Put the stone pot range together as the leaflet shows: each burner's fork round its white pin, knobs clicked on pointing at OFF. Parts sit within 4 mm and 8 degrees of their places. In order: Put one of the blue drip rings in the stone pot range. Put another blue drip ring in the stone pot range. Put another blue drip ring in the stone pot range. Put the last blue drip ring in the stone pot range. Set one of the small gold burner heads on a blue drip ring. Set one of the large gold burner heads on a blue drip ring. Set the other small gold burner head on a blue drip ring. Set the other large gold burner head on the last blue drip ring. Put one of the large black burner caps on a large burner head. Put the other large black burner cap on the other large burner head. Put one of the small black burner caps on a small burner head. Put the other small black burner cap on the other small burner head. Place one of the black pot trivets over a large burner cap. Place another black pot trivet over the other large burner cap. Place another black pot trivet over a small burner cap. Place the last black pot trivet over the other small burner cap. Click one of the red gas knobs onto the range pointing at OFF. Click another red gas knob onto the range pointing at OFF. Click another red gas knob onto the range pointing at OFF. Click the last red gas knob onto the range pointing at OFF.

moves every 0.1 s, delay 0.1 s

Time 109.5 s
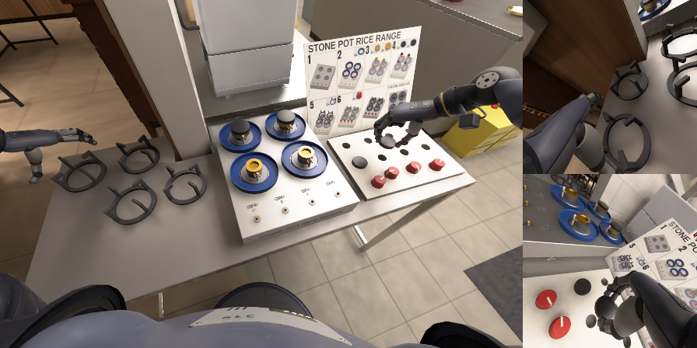C555 R589607355500600500415500553037t515520624i524571626m506572625r490542556l478541551e629552269 L361615339501600500447501415096t515535607i521371608m504371609r488370606l469376584e361549245

R446489488
R446489488e495489508
R447488488
R447488488
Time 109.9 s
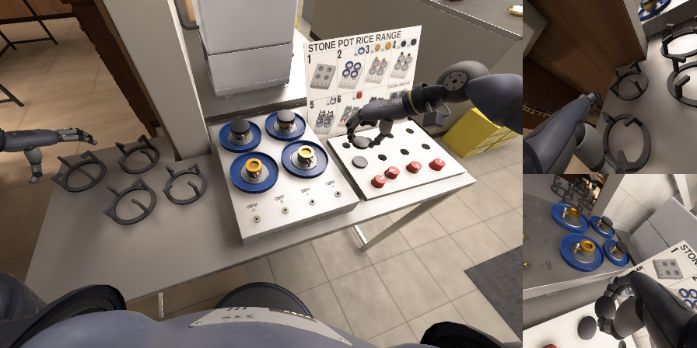C555 R566602350500600500415500553037t515520624i524571626m506572625r490542556l478541551e627548270 L361614339501600500447501415096t515535607i521371608m504371609r488370606l469376584e361549245

R447489488
R447489488
R449491489e484488521
R453494489e482487521
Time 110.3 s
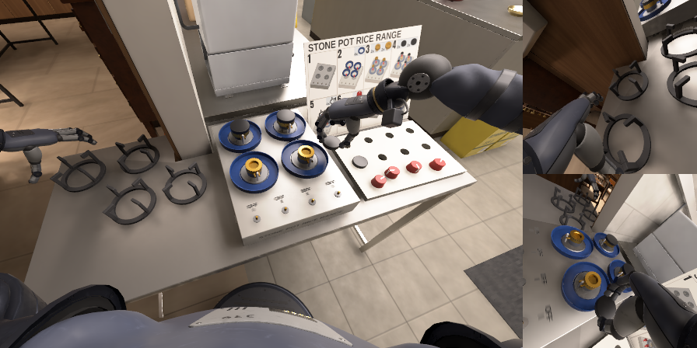C555 R543597345500600500415500553037t515520624i524571626m506572625r490542556l478541551e622544278 L361614339501600500447501415096t515535607i521371608m504371609r488370606l469376584e361549245

R465500492
R478505495
R489504497
hold
